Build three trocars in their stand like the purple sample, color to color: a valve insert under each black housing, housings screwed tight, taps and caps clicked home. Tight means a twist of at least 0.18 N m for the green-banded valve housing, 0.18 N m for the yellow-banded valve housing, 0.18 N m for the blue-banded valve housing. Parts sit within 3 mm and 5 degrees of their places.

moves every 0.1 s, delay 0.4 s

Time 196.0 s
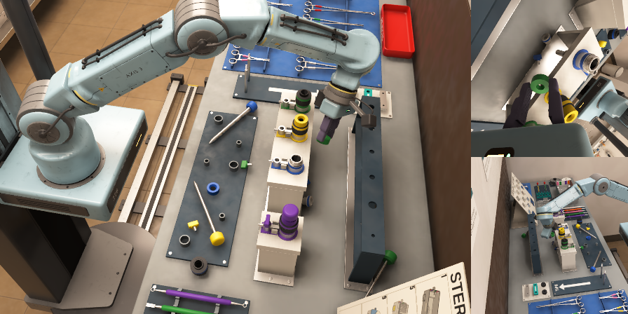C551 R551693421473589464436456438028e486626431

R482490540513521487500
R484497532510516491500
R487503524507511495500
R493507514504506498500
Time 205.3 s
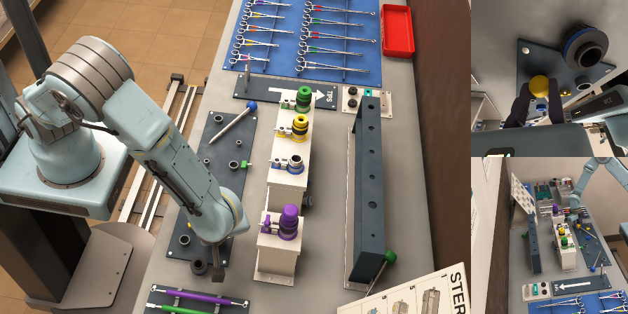C551 R489727373490596526407500464028e451608373

R502470496
R504458495501502501500
R505454495503514502500
R506455495504527504500
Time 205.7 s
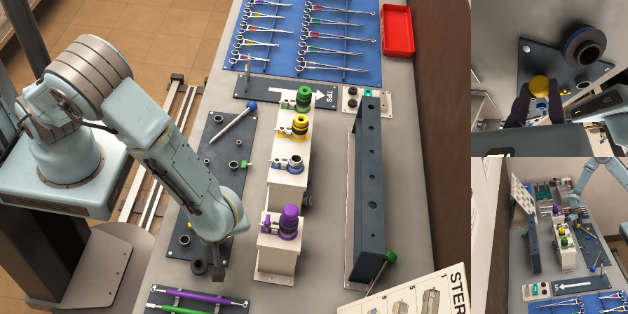C551 R489725373490596526407500464028e450608374

R507459495506536507500
R509463497507540509500
R509466497508541511500
R510468497509541512500
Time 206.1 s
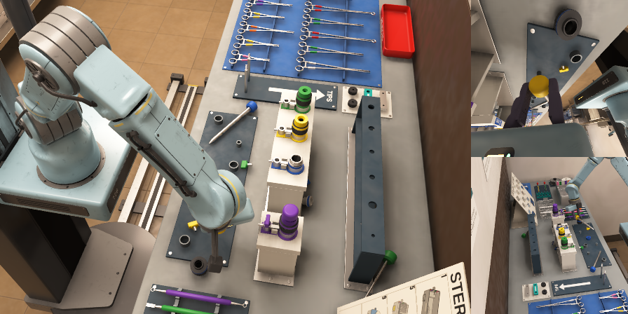C551 R491707371492595530402499478028e443600378

R511470497509541513500
R512471496509541514500
R513471496510541515500
R514473496511541516500
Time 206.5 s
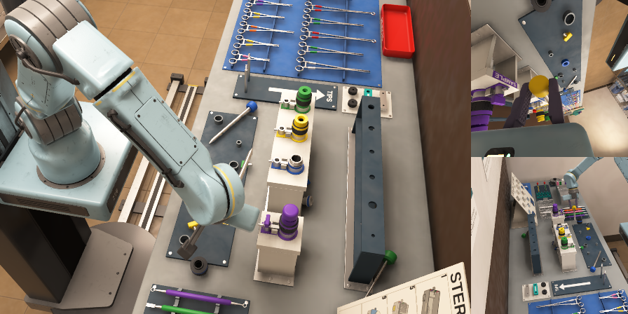C551 R495690369500591542409483537028e439595383

R515475496510540517500
R516476496510540518500
R518477496510540518500e509500509
R520478495510540517500e510501509
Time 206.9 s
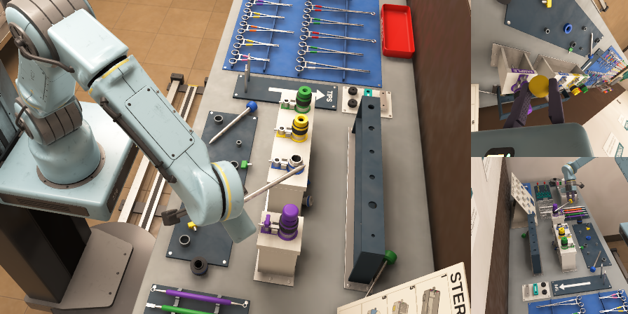C551 R500677367510585552453458578028e439593386

R523481495510540516500e510502508
R524483494510540516500e511502508
R526485494510540515500
R528487494510541514500
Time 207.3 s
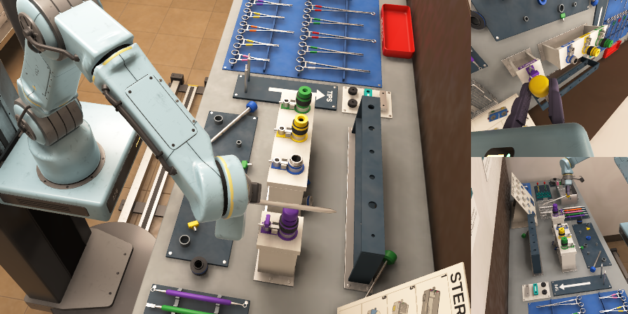C551 R508667365520581555518442579028e441593389

R529491494510542513500
R530493493510542511500
R532495493510543509500
R532496493510543506500
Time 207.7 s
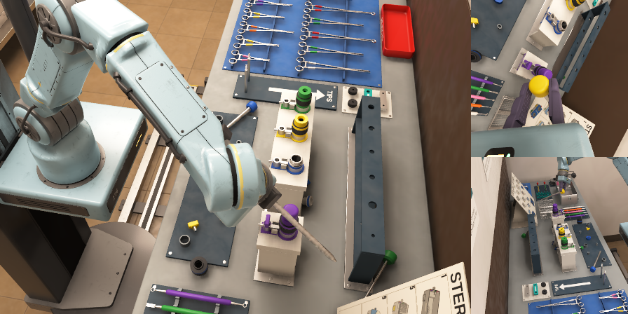C551 R517660363531580551566443548028e446594393

R534495493511544503500
R534494492511544499500
R535494492511544496500
R535493493511542493500e515505527
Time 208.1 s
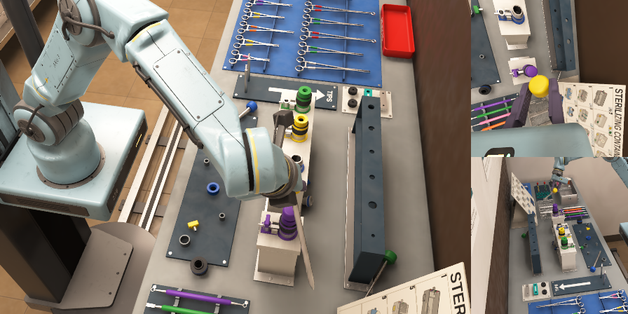C551 R532657360548580536588456481028e452595399

R536492493512541488500e516507527
R537491493513540484500
R538489494513538481500
R537487496513534479500
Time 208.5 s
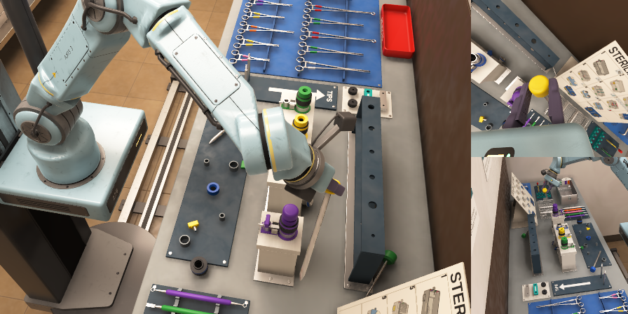C551 R548654357565575511555463425028e458597408

R532488499511527479500
R527491501509520482500
R520499503507514485500
R515507502505510488500
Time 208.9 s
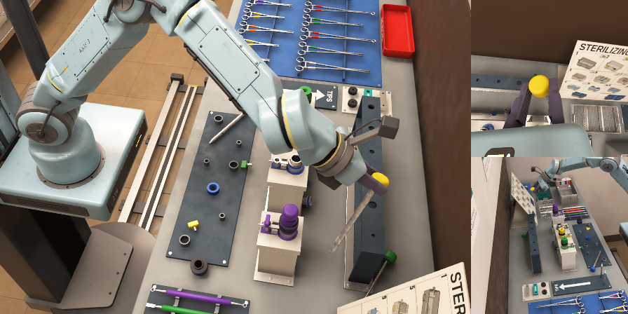C551 R565650355580558482495476403028e465601419

R509513501504507491500
R507517501503505494500
R506525502
R506534501500501499500
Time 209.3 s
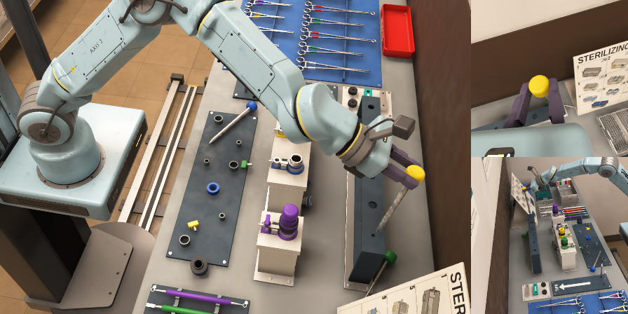C551 R575648356585540465464494407028e471605424

R505542500
R504545501
R502539501
R501530500
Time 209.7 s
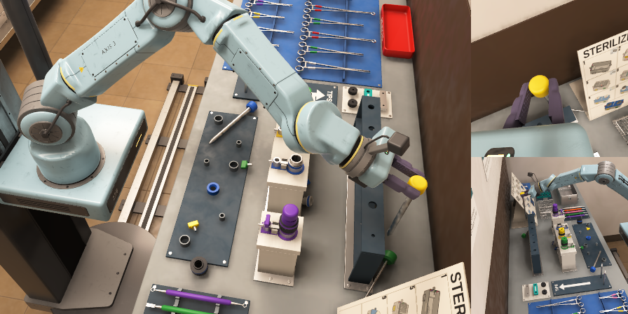C551 R578657356585535461458500409028e477612429

R500518500
R499509500
R499503500
R500501500
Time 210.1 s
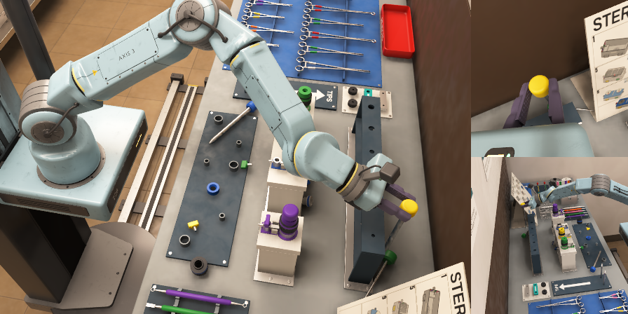C551 R580675356585535461458500409028e486625434

hold
hold
R500506500
R500511500500500499500
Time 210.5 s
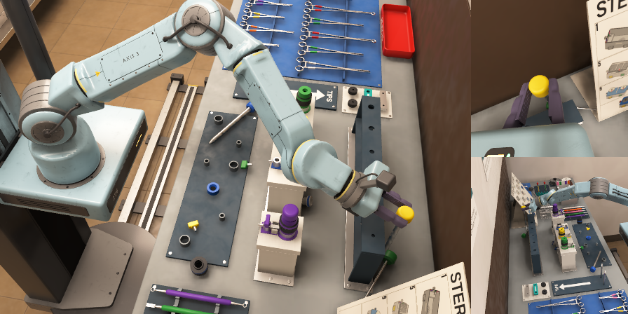C551 R580679356585535461458500409028e488629436

R501513501
R501512501e507514506
R500510500e506513505
R500508500e503508502
R501505501e502505501
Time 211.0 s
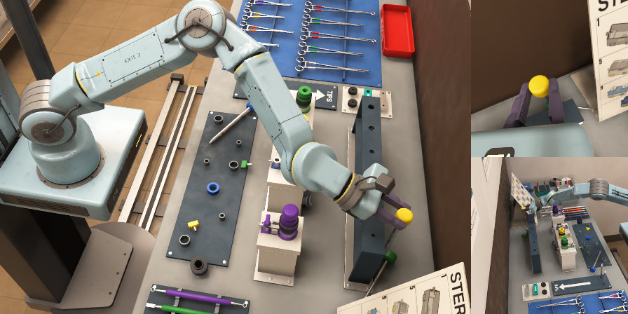C551 R580681356585535461458500409028e489631436

R503502502e501502501
R505501503e501502501
R506500504e501503502
R505500507499500498500e501504506
